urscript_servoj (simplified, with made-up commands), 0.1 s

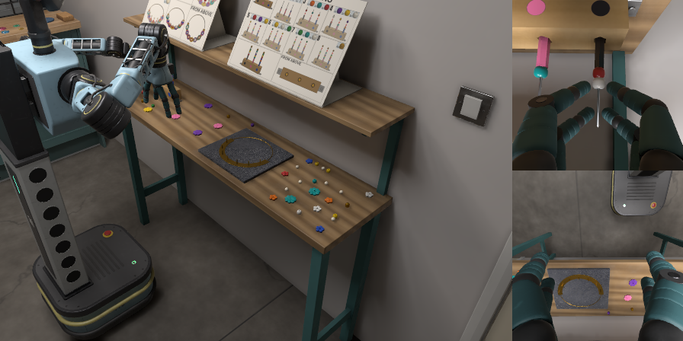R joints 66 110 -29 136 124 -109 -54, 251 -350 1071, 0 0 -100, 0 100 0, 112, tips 19 -66 131, 19 66 131, -19 66 131, -19 -66 131. L joints 49 66 -57 116 -152 54 149, 601 279 928, 84 -1 -55, 1 100 -1, 18, tips 18 18 131, 19 -16 131, -19 -12 130, -19 13 129. Torso joints 636. Base. Camera -373 -1460 1706, 55 59 -58, 74 -68 1
right: servoj([1.1453, 1.9199, -0.5109, 2.3706, 2.1716, -1.8957, -0.9378])
right: rq_move(0)
right: set_thumb([0.019, -0.066, 0.131])
right: set_index([0.019, 0.066, 0.131])
right: set_middle([-0.019, 0.066, 0.131])
right: set_ring([-0.019, -0.066, 0.131])
left: servoj([0.8605, 1.1562, -1.0034, 2.0205, -2.6511, 0.9417, 2.6055])
left: rq_move(215)
left: set_thumb([0.018, 0.018, 0.131])
left: set_index([0.019, -0.016, 0.131])
left: set_middle([-0.019, -0.012, 0.130])
left: set_ring([-0.019, 0.013, 0.129])
set_torso([0.636])
set_base([0.000, 0.000, 0.0000])

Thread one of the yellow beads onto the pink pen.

left: rq_move(201)
left: set_thumb([0.018, 0.020, 0.131])
left: set_index([0.019, -0.019, 0.131])
left: set_middle([-0.019, -0.018, 0.131])
left: set_ring([-0.019, 0.019, 0.130])
